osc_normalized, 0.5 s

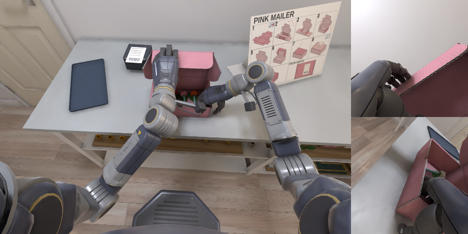R 478 -113 17, 1 3 -100, 4 100 4, 38, tips 15 20 124, 21 72 126, 4 74 126, -13 74 122, -27 76 109. L 536 36 190, 82 0 -58, -58 0 -82, 72, tips 15 -7 124, 21 -93 125, 4 -95 125, -13 -90 122, -27 -88 110. Base. Camera 96 3 564, 54 3 -84, 5 -100 0

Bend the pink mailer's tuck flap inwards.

[0.011, -0.005, 0.145, -0.002, -0.002, 0.005, -0.39, 0.000, -0.080, 0.000, 0.008, 0.108, -0.016, 0.002, 0.090, -0.003, 0.000, 0.081, 0.000, 0.000, 0.078, 0.000, -0.060, 0.009, 0.092, 0.012, -0.010, -0.019, -0.13, 0.000, 0.000, 0.000, -0.002, 0.031, -0.004, 0.000, 0.041, -0.001, -0.001, 0.015, 0.000, -0.001, -0.008, -0.007, 0.000, 0.000, 0.000]
